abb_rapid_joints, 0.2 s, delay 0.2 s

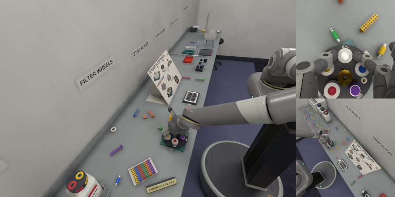R joints -87 72 -58 112 40 32 134, 538 200 52, 38 -40 -83, -69 -72 3, 31, tips 0 -29 176, 30 102 173, 0 25 178, -30 101 173. Torso joints 842. Camera 431 757 744, 30 -72 -62, -95 -31 -9
MoveAbsJ [-86.8,71.7,-57.8,112.3,40.3,32.4,134.3], vmax, fine, tool0;
g_MoveTo 31.3;
Set_thumb [0.0,-29.3,176.0];
Set_index [30.3,101.8,172.7];
Set_middle [0.0,25.2,177.9];
Set_ring [-30.3,101.5,172.7];
Set_torso [842.4];

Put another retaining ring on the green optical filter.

MoveAbsJ [-86.5,72.1,-57.4,112.0,40.8,32.1,134.4], vmax, fine, tool0;
g_MoveTo 16.1;
Set_thumb [0.0,-23.2,174.0];
Set_index [30.3,101.9,172.6];
Set_middle [0.0,17.9,175.8];
Set_ring [-30.3,101.9,172.5];
